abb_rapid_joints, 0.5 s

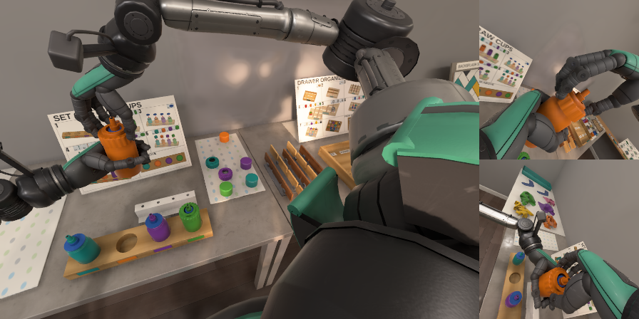R joints 113 57 -96 118 87 -61 33, 451 -103 393, 3 4 -100, 84 54 5, 50, tips 10 18 124, 22 82 126, 5 84 125, -13 78 122, -28 80 109. L joints 50 23 -56 85 124 -45 16, 437 -131 332, -61 -79 -9, -79 61 3, 12, tips 16 -28 122, 22 -61 125, 5 -49 122, -12 -54 120, -27 -67 108. Torso joints 389. Base. Head -44 42. Camera 67 -58 613, 52 -52 -68, -70 -72 1
T_ROB_R: MoveAbsJ [113.2,57.4,-95.5,118.4,87.3,-61.1,33.0], vmax, fine, tool0;
T_ROB_R: g_MoveTo 49.8;
T_ROB_R: Set_thumb [10.3,18.2,123.9];
T_ROB_R: Set_index [22.4,81.8,125.6];
T_ROB_R: Set_middle [4.7,84.3,125.5];
T_ROB_R: Set_ring [-12.8,77.5,121.8];
T_ROB_R: Set_little [-27.7,79.6,109.4];
T_ROB_L: MoveAbsJ [49.8,23.0,-55.8,85.3,124.3,-45.3,16.4], vmax, fine, tool0;
T_ROB_L: g_MoveTo 12.1;
T_ROB_L: Set_thumb [15.8,-27.7,122.1];
T_ROB_L: Set_index [21.5,-61.0,124.5];
T_ROB_L: Set_middle [4.8,-48.6,122.2];
T_ROB_L: Set_ring [-12.2,-54.2,120.4];
T_ROB_L: Set_little [-27.4,-67.1,108.1];
Set_torso [388.8];
Set_base [0.0,0.0,0.0];
Set_head [-44.3,42.5];

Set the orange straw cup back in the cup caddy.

T_ROB_R: MoveAbsJ [113.8,56.8,-95.9,119.0,84.7,-62.7,38.6], vmax, fine, tool0;
T_ROB_R: g_MoveTo 35.3;
T_ROB_R: Set_thumb [23.3,54.0,113.0];
T_ROB_R: Set_index [20.2,62.1,122.6];
T_ROB_R: Set_middle [4.5,70.7,123.4];
T_ROB_R: Set_ring [-12.2,73.1,121.1];
T_ROB_R: Set_little [-27.6,79.5,109.4];
T_ROB_L: MoveAbsJ [49.4,23.5,-55.8,86.3,123.9,-44.0,16.6], vmax, fine, tool0;
T_ROB_L: g_MoveTo 0.0;
T_ROB_L: Set_thumb [17.1,-52.8,114.7];
T_ROB_L: Set_index [20.7,-48.4,121.1];
T_ROB_L: Set_middle [4.9,-46.7,121.1];
T_ROB_L: Set_ring [-11.9,-51.2,119.4];
T_ROB_L: Set_little [-26.2,-65.9,108.0];
Set_base [0.1,0.0,0.0];
Set_head [-44.2,42.5];
